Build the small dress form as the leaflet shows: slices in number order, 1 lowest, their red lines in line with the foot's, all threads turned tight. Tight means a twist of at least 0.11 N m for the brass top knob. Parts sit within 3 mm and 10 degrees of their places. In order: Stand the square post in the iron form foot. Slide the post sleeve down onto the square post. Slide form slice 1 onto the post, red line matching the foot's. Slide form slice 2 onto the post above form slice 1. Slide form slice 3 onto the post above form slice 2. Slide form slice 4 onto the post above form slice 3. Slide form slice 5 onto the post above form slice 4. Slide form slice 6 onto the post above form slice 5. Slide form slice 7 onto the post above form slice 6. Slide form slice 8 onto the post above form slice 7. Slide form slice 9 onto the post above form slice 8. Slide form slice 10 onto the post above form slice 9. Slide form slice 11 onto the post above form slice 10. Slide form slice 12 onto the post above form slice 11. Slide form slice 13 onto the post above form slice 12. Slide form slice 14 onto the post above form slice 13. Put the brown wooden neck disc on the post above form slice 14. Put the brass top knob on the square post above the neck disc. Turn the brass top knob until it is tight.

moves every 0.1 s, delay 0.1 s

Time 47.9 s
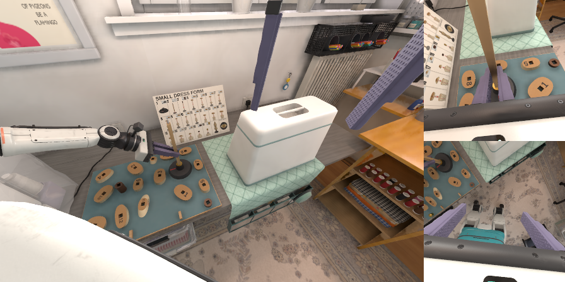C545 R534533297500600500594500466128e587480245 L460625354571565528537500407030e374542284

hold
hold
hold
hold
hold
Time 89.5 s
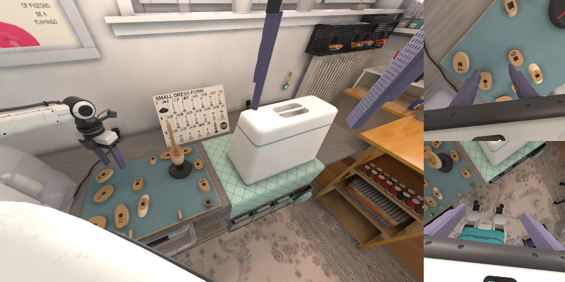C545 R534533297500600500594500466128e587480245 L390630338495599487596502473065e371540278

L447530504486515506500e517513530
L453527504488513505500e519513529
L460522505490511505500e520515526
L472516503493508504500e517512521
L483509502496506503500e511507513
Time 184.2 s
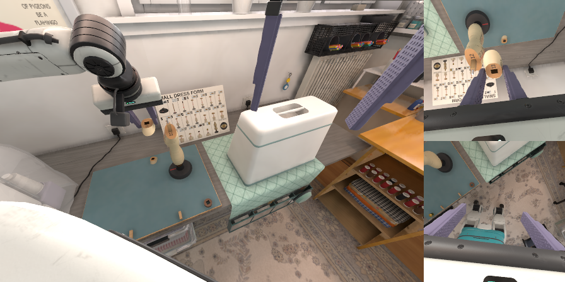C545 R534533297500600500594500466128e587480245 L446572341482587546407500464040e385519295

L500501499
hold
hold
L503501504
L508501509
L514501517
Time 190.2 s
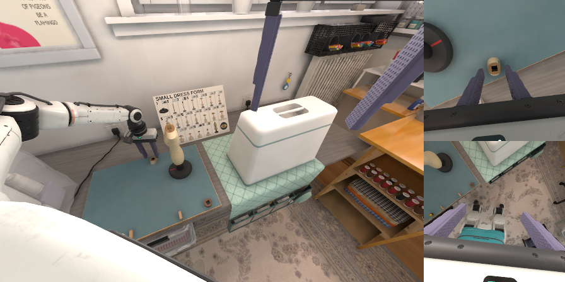C545 R534533297500600500594500466128e587480245 L419649368500600500400500492048e395543307

L500516500500500500500
L500513500
L500508500500500500496
hold
L500501500500500500496
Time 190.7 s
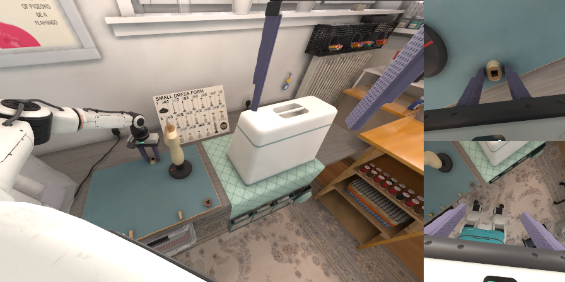C545 R534533297500600500594500466128e587480245 L419656368500600500400500492044e398547309

L500500500500500500496
hold
L500500500500500500496
hold
L500500499500500500496
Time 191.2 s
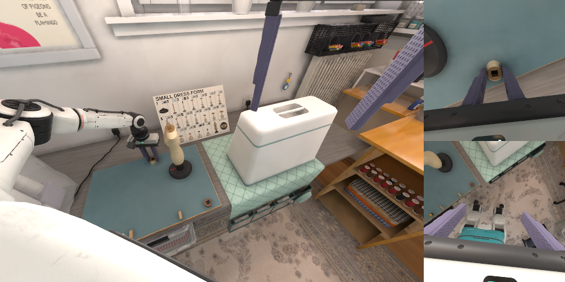C545 R534533297500600500594500466128e587480245 L419656368500600500400500492036e398547309

hold
hold
L500499501500500500496
L500493501500500500496
L501485500500500500505
L503473497500499500500e491485496
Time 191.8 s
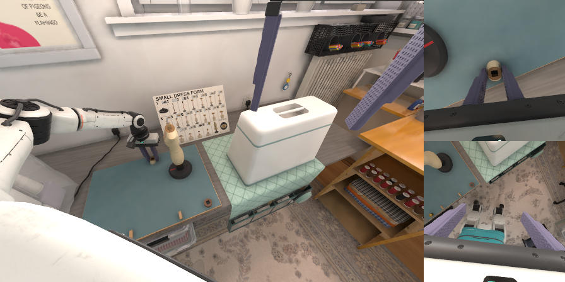C545 R534533297500600500594500466128e587480245 L419654368500600500400500492034e397545308

L507462494500498500500e488480494
L514454490499496500500e486479490
L519450486499495500500e488480490
L521449485499494500500e490479490
L522448484499494500500
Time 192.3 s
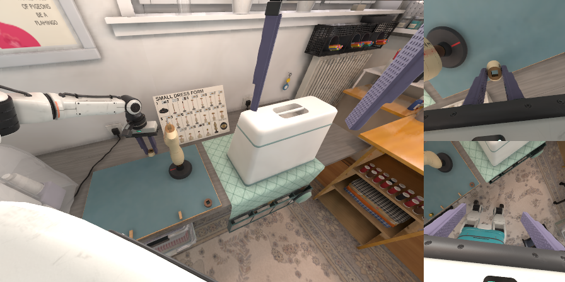C545 R534533297500600500594500466128e587481245 L426630363500600501401500486033e389534302

L522448484499494500500
L522448484499494500500
L523448484498494500500
L523447485499494500500
L523447485499494500500e505481501
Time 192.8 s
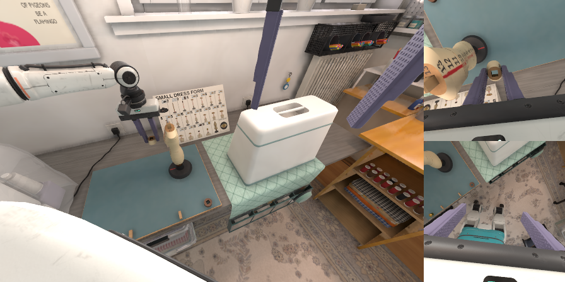C545 R534532297500600500594500466128e586480245 L439600355500600501403500474033e387526299

L521449485499494500500e507480502
L519455486499494500500e508481502
L516463488499495500500
L511474492
L507485496499499500500
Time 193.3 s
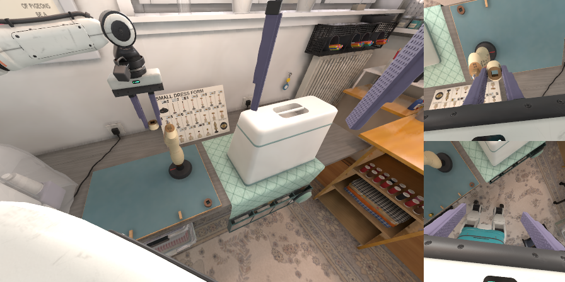C545 R534533297500600500594500466128e587480245 L449576347500600501407500465033e391517300

L503493498
hold
hold
hold
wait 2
L501501501
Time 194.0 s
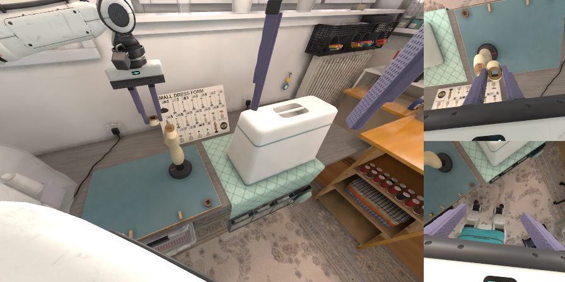C545 R534533297500600500594500466128e587480245 L450573346500600500407500464033e392516300

hold
hold
hold
L504500503
L509500508
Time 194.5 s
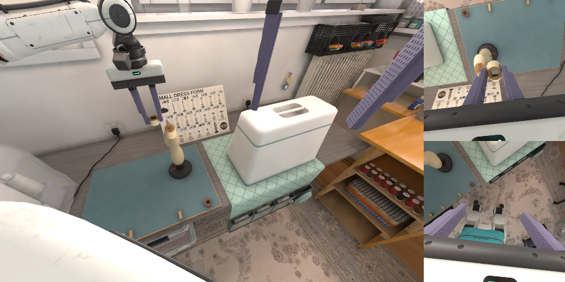C545 R534533297500600500594500466128e587480245 L451573347500600500407500464033e393516301

L515501513501500500500
L519503516
L515507513
L509510508
L503512503
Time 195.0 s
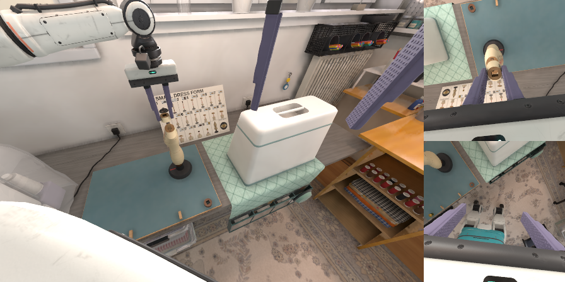C545 R534533297500600500594500466128e586480245 L458576354500600500407500464033e400515307

L501512500
L500511500
L500510500
L500509500e499500499
L500509500
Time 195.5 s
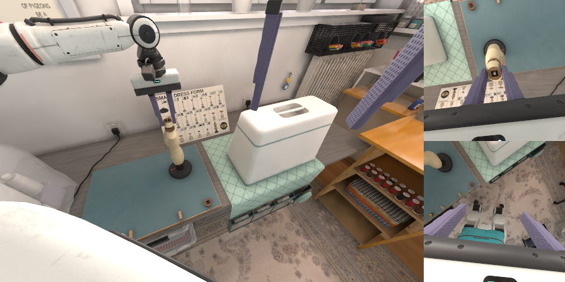C545 R534533297500600500594500466128e587480245 L459582354500600501407500464033e400517307

L500508500
L500509500
L500508500
L500506500500500500517
L500503500
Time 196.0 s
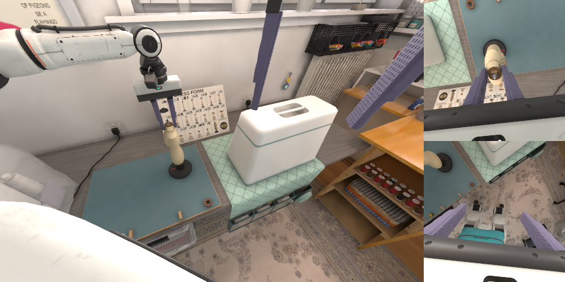C545 R534533297500600500594500466128e587480245 L459586354500600501407500464033e399518307

hold
hold
hold
hold
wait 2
L502497495
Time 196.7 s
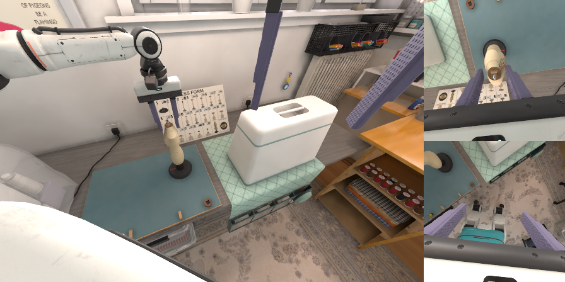C545 R534533297500600500594500466128e586480245 L459587354500600501407500464050e399518307

L504494489
L507493482
L510496475500501500496
L511512472500503500500
L511530472499505500496e497506500
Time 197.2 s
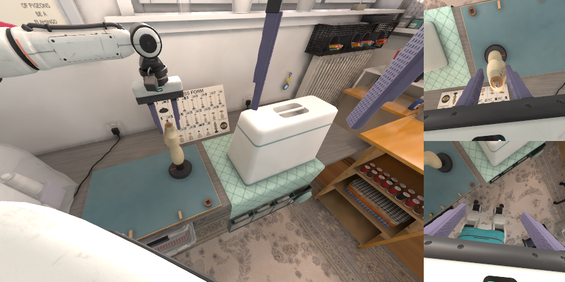C545 R534533297500600500594500466128e586480245 L462585345500600502406500465050e397518306

L511544472499506500500e500509503
L513551473499506499500e503513506
L516552473499506499500
L520551474500507500500
L526548475500507500500
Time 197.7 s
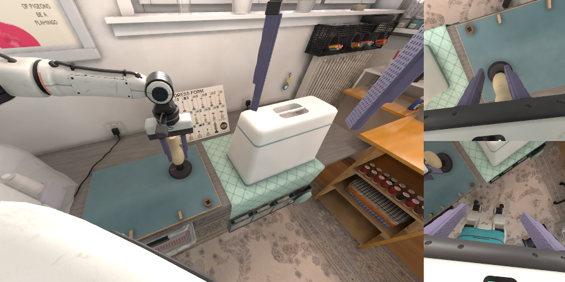C545 R534533297500600500594500466128e587480245 L470611329500600500403500476046e402526311

L530546474500507499500
L534545475500507499500e538517519
L535543476500506500500e543519518
L532538478500505500500e541519514
L528532482500505499500
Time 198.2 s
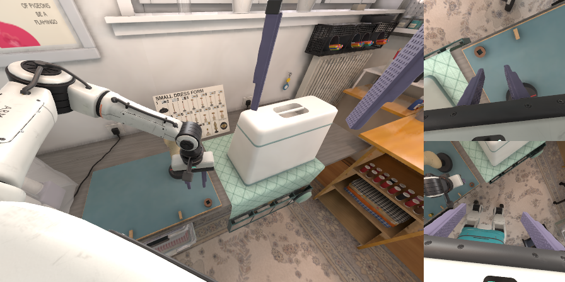C545 R534533297500600500594500466128e587480245 L486634317499600500401499488046e419534319

L519523488500504499500
L511514493
L505505497500501499500
L502501499
hold
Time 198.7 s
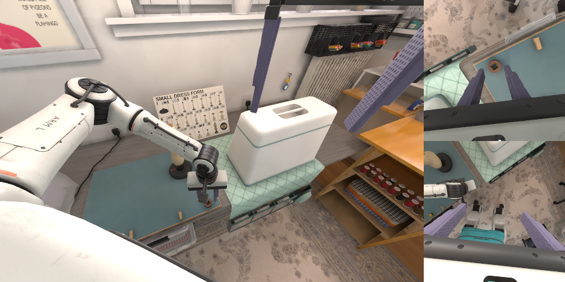C545 R534534297500600500594500466128e587480245 L495646311500600500400500494046e431542322

hold
L500502500
L499506500
L499511500
L500515500
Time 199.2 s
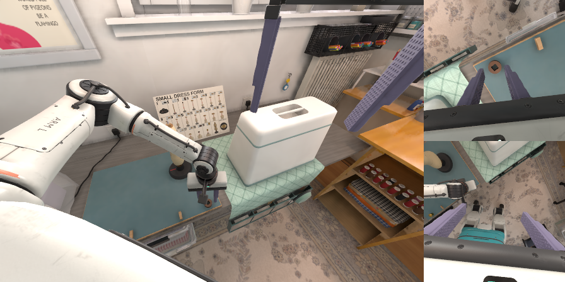C545 R534534297500600500594500466128e587480245 L495649310500600500400500494046e431543322

L500517500
L499517500
L499512500
L500507500500500500495
L500503500
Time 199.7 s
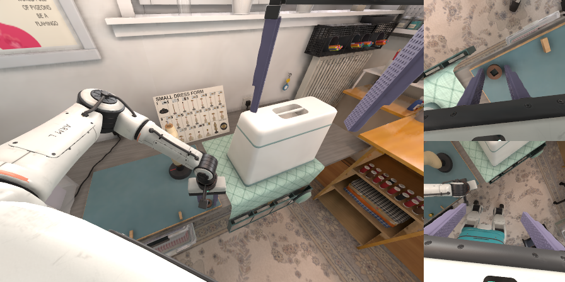C545 R534534297500600500594500466128e587480245 L495656310500600500400500494046e433548322

hold
L500500500500500500495
L500500500
L500500500500500500495
hold
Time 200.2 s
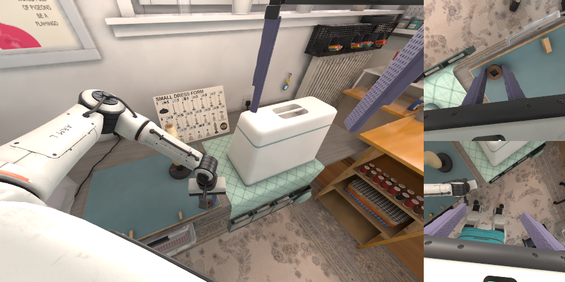C545 R534534297500600500594500466128e587480245 L495657310500600500400500494034e433548322

L500500500500500500495
hold
L500500500500500500495
L500499500
L500493500
L499484500
L496472504500501500500e492479501
L493461509500502500500
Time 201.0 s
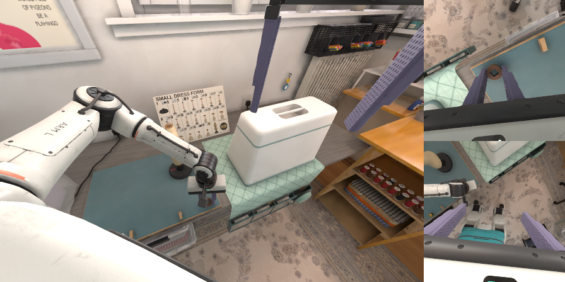C545 R534533297500600500594500466128e587480245 L494649311500600500400500494034e431543322

L487454516500503500500
L482450522500504501500
L479449524500504501500
L479449525500504501500
L480449525499504501500
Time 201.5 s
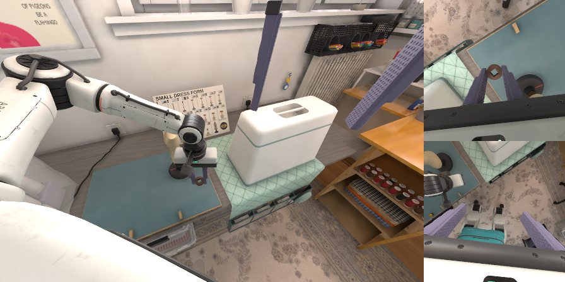C545 R534533297500600500594500466128e587480245 L485621323500600501400500501034e414527317

L480448525499504501500e476478486
L479448525500504500500e480480486
L479449525500504501500e482484487
L479449525500504501500e488486489
L480450524500504501500e492487491
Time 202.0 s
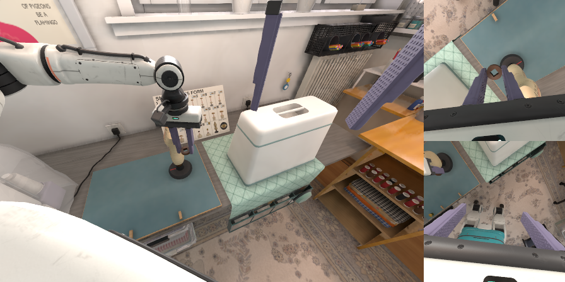C545 R534533297500600500594500466128e587480245 L474595335500600500400500509034e404519311

L482455522500504501500e495488493
L485463518500504501500e498490495
L490474513
L494485508
L497493504
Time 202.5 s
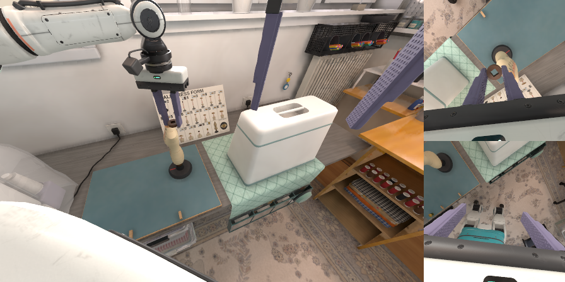C545 R534533297500600500594500466128e587480245 L466574345500600500401500515034e402513307

hold
hold
hold
L496501505
L492501510
L487502516500500499500
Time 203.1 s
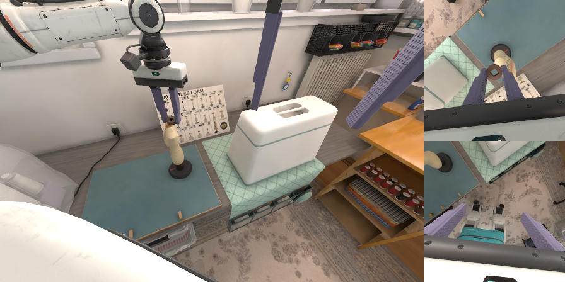C545 R534533297500600500594500466128e586480245 L465573347500600500401500515034e401513307

L484504520
L487508515501500500500
L493511508
L497513503
L500512501e499501500
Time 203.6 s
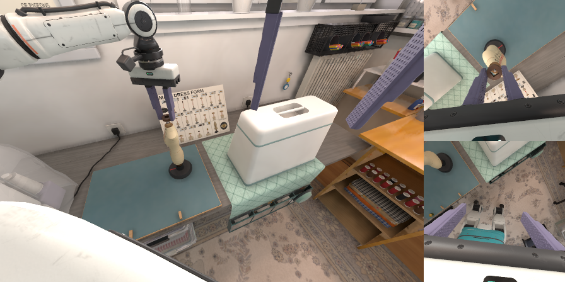C545 R534533297500600500594500466128e587480245 L459577354500600500401500515034e400517307

L500511500
L500509500
L500508500
L500507500500500500515
hold
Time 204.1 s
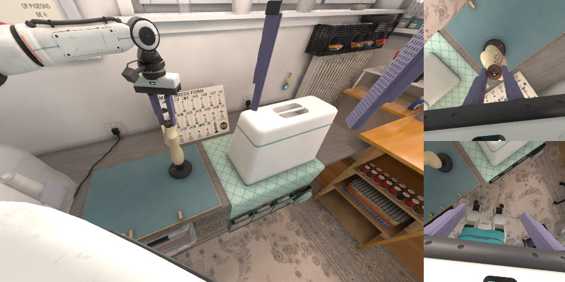C545 R534533297500600500594500466128e587480245 L459583354500600501401500515034e399518307

hold
hold
hold
hold
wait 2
L499497495500500500504
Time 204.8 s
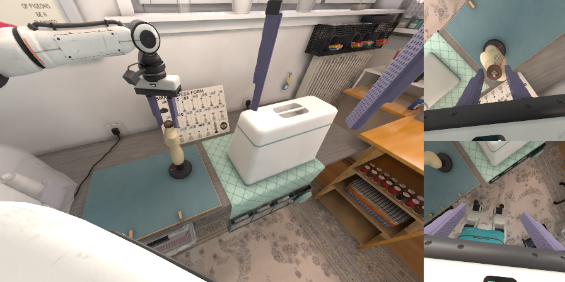C545 R534533297500600500594500466128e587480245 L459584354500600501401500515049e399518307

L498494489
L496492479499500500500
L491494470498500500497
L483505465497500500500
L476518461495500501500e474511480
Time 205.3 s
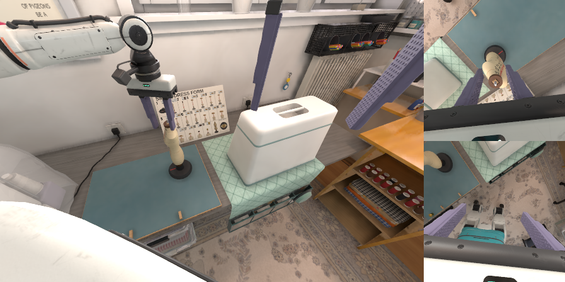C545 R534533297500600500594500466128e586480245 L456581345500600500401500515053e394519303

L470528459493500501500
L467533458492500501500
L466536458492500502500
L466536458492500502500
L466535458492500501500
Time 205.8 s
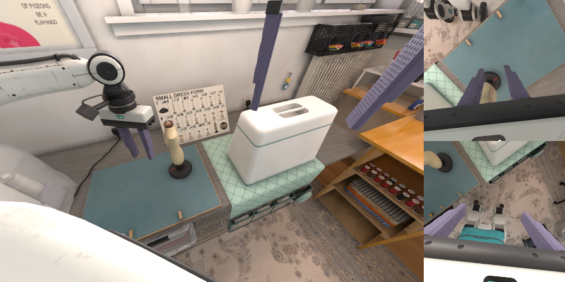C545 R534533297500600500594500466128e587480245 L438598320498599487401500515046e375533285

L467535458493500501500
L466535457493500502500
L466534458492500502500
L467534458492500501500
L467535458493499501500
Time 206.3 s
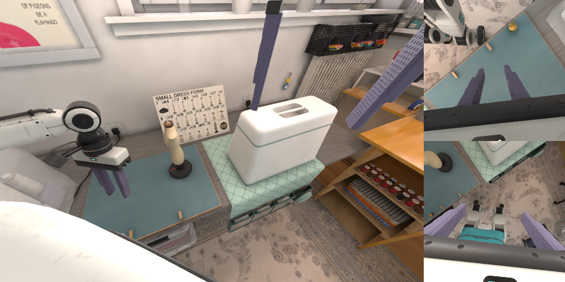C545 R534533297500600500594500466128e587480245 L420617296497596473401500514046e366543262

L466535458493499502500
L467533459493500502500
L470530463494500502500
L474525469495500501500e499488486
L482518478496500501500e499488495
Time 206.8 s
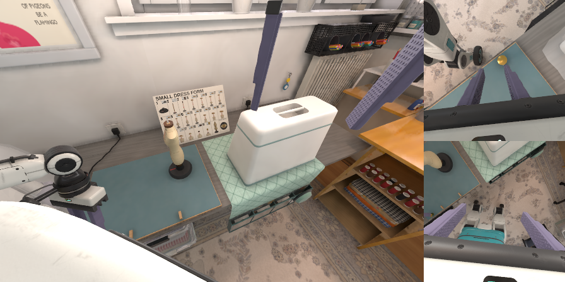C545 R534533297500600500594500466128e587480245 L404634276495592462401500514046e364543247

L489511487e500492500
L495505495e500495500
L499501499500500500500
hold
hold
L500502500
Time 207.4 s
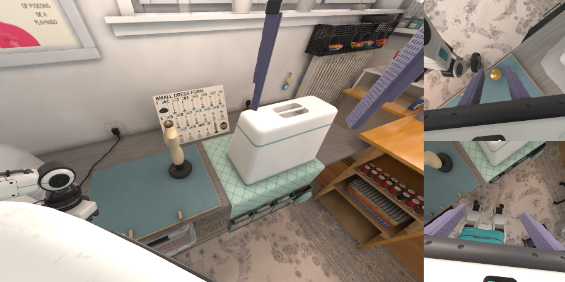C545 R534533297500600500594500466128e587480245 L398640269494591458401500514046e364539245

L500506500e500497509
L499513500e501495516
L500518500e503495521
L499520500e503497522
L499519501e504499521
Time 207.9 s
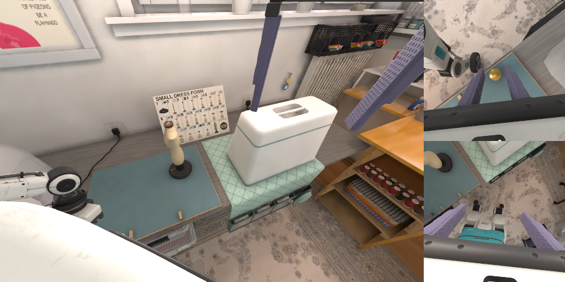C545 R534533297500600500594500466128e587480245 L398648269494591458401500514046e365537254

L500514501500500500500e503499516
L500508500500500500494e502500510
L500504500
hold
hold
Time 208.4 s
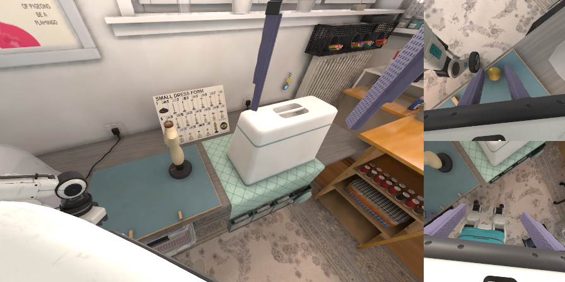C545 R534533297500600500594500466128e587480245 L398652269494591458401500514040e365537260

L500499499500500500494
hold
L500500500500500500494
hold
L500500500500500500494
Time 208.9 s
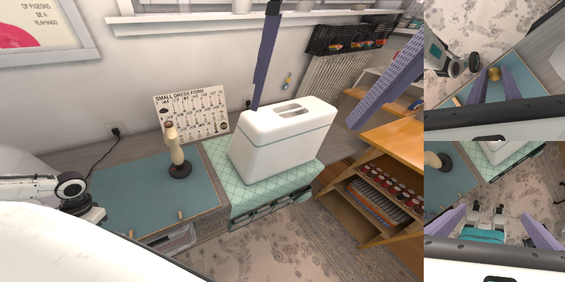C545 R534533297500600500594500466128e587480245 L398652269494591458401500514029e365537259

hold
L500499500
L500493500
L501484501
L506474507500496500500
L512466515500491500500
L520462525500484500500
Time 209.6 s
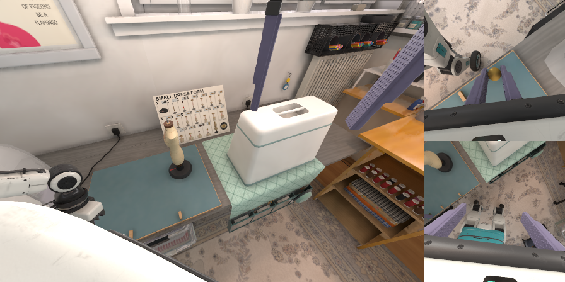C545 R534533297500600500594500466128e587480245 L400641272497591459400500507029e364535253

L527461534499478500500
L531461539499476500500
L532461540499476500500
L532461540500476499500e503507518
L532461540500476499500e504507519
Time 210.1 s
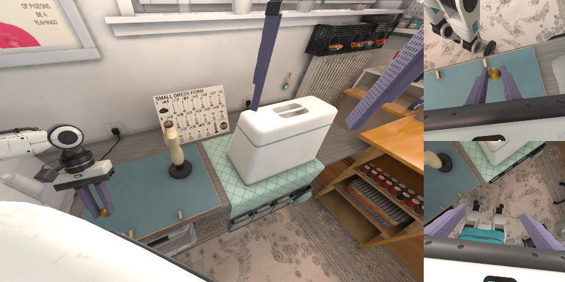C545 R534533297500600500594500466128e587480245 L416619293515591461407500464029e365537259

L531460540500475500500
L531461541499475500500
L531461541500476499500
L531461541500477499500
L530461540500476500500
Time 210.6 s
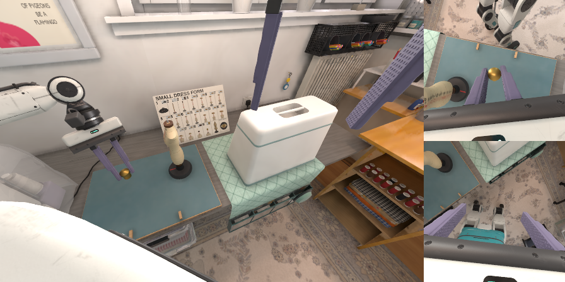C545 R534533297500600500594500466128e587480245 L433597316531591472433500426029e369538273

L530461540500476500500
L530461541501476499500
L529462541500476499500
L525465537500479500500e516488523
L521471531501482500500e514489520
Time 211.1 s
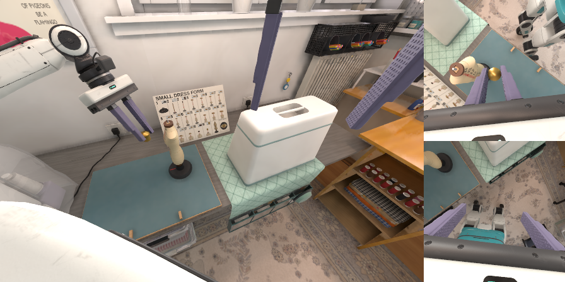C545 R534533297500600500594500466128e587480245 L449576338540591487471499404029e377534289

L515480521501487500500e510494513
L509489512500492500500e506495507
L504494506e502497502
Le500500500
hold
